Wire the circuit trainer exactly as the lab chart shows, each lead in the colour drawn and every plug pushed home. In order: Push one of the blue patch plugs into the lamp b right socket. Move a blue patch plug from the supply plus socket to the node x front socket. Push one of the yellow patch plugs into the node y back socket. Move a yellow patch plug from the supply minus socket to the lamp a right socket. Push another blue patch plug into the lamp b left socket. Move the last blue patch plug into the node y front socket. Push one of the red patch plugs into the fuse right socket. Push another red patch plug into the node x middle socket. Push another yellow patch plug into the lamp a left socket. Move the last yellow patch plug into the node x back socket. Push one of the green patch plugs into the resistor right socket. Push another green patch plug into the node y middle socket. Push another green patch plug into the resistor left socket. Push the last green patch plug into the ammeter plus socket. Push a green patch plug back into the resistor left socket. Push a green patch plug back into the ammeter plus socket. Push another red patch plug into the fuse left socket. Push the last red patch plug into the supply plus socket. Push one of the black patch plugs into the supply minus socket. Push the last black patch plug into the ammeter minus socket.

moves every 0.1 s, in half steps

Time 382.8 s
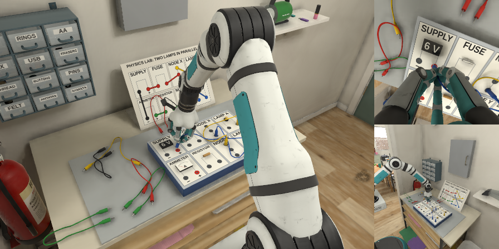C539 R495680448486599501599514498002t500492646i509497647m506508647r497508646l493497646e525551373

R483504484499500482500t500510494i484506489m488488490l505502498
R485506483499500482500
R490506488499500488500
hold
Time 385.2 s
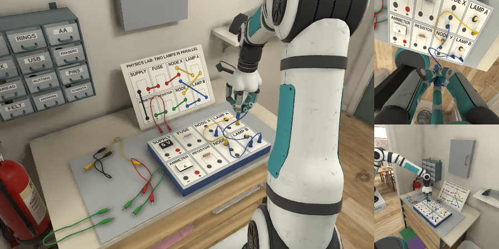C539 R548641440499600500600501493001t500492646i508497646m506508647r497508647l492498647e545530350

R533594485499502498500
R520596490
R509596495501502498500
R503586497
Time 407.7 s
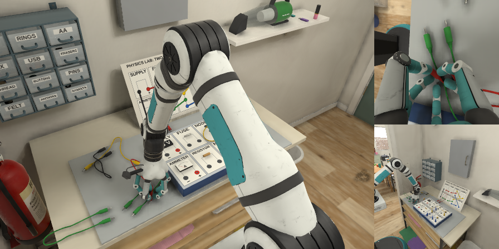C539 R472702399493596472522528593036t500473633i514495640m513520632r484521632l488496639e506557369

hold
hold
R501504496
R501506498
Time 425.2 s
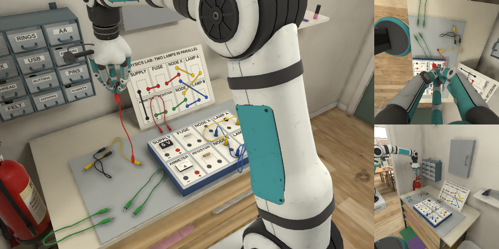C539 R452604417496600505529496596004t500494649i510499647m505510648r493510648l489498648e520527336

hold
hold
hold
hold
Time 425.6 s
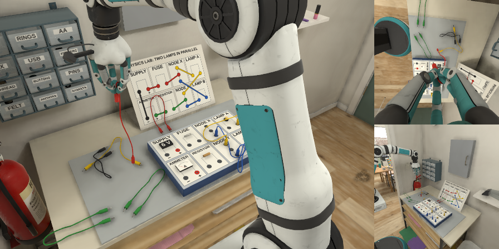C539 R452604417496600505529496596004t500494649i510499647m505510648r493510648l489498648e520527336

hold
hold
hold
hold
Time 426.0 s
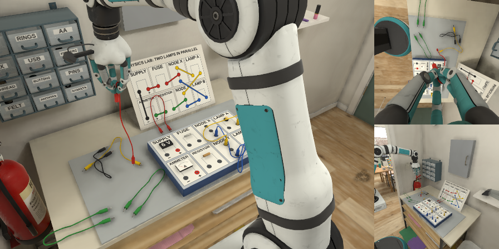C539 R452604417496600505529496596004t500494649i510499647m505510648r493510648l489498648e520527336

hold
R500506492502486499500
R494514487501472498500
R492516486499464496500
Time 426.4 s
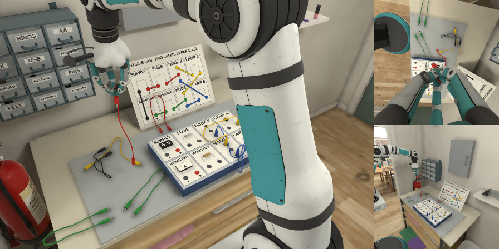C539 R451606415496600505519496598004t500494649i510499647m505510648r493510648l489498648e519527335

R492516488499460496500
R495516491499460496500
R500516494497460497500
R501518496498460499500
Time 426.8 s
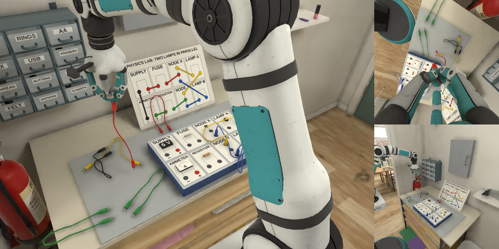C539 R450610413498600503490497599004t500494649i510499647m505510648r493510648l489498648e517528336

R501518498498460499500
R502518499499460498500
R504520501499460498500
R504524501497460497500
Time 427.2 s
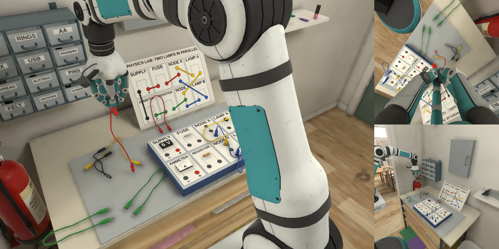C539 R450614413499600501461498592004t500494649i510499647m505510648r493510648l489498648e516529338

R507524504498464499500
R521522515500478500500
R538522525500490500500
R553526535500494500500
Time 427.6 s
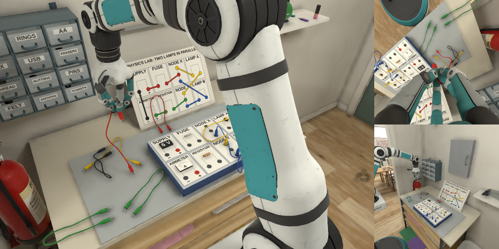C539 R453620416500600500445500583004t500494649i510499647m505510648r493510648l489498648e516530340

R564532545500494500500
R570536549500492500500
R572538551500490500500
R573540548502490499500
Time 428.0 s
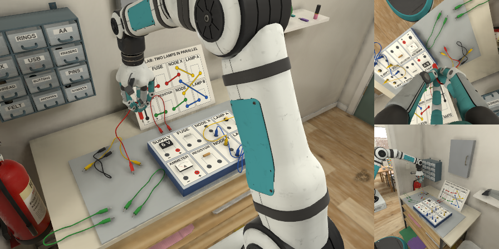C539 R467628427500600500440500580004t500494649i510499647m505510648r493510648l489498648e519531345

R573540546502490499500
R571542547500488500500
R569544547500488500500
R569550545502488499500
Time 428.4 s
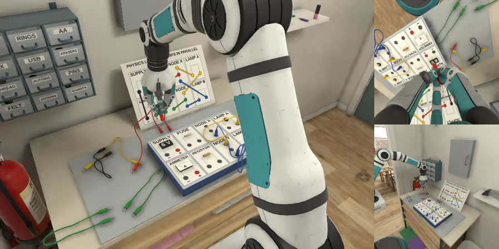C539 R482637437500600499433500574004t500494649i510499647m505510648r493510648l489498648e522534352

R568550543502488499500
R568552542500486500500
R566554542500488500500
R566556542502490499500
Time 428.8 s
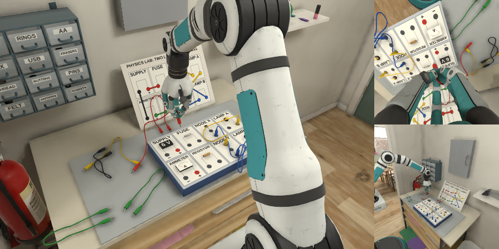C539 R496649446500600499426500568004t500494649i510499647m505510648r493510648l489498648e525539361

R566554542502490499500
R563556541502490499500
R558562538502490499500
R548564530
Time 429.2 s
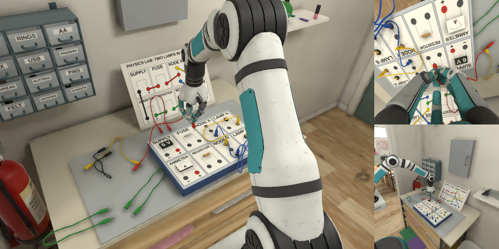C539 R509662456500600500421500562004t500494649i510499647m505510648r493510648l489498648e529547370

R537560521500496500500
R525550514
R515540508
R507522502502500499500
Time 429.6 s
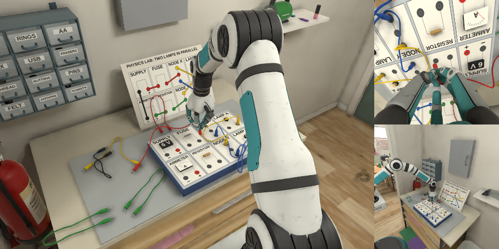C539 R515673459500600499420500560004t500494649i510499647m505510648r493510648l489498648e531554376

hold
hold
hold
hold
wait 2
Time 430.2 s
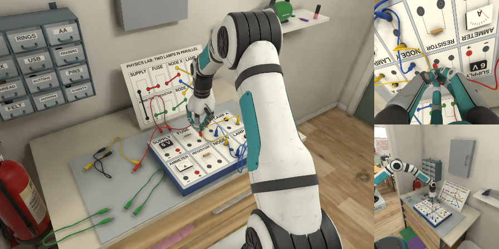C539 R515674459500600500420500560004t500494649i510499647m505510648r493510648l489498648e531554377

R499496498
hold
hold
hold
R499472496
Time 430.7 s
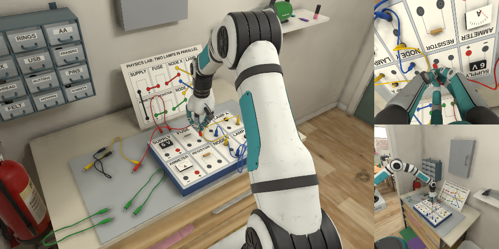C539 R515674459500600500420500560004t500494649i510499647m505510648r493510648l489498648e530554376

R494442493500502500500
R482420486500504500500
R466414476500506500500
R450414468500508500500
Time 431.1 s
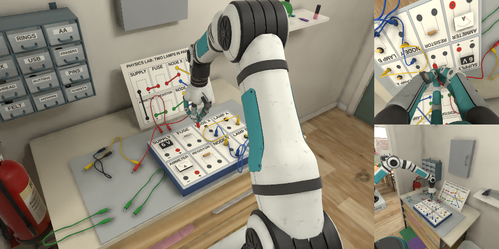C539 R511660457500600500422500563004t500494649i510499647m505510648r493510648l489498648e530546370

R442418462500510500500
R437422459500512500500
R434424458498512501500
R432426458498512501500
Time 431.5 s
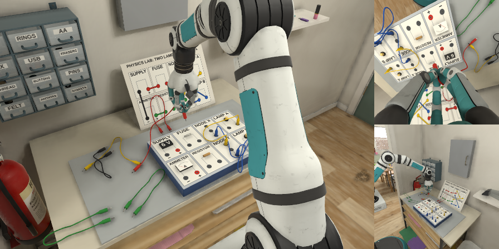C539 R498643449500600500427500569004t500494649i510499647m505510648r493510648l489498648e526538360

R432426458500514500500
R430430457500514500500
R428432456498514501500
R426436456499512502500
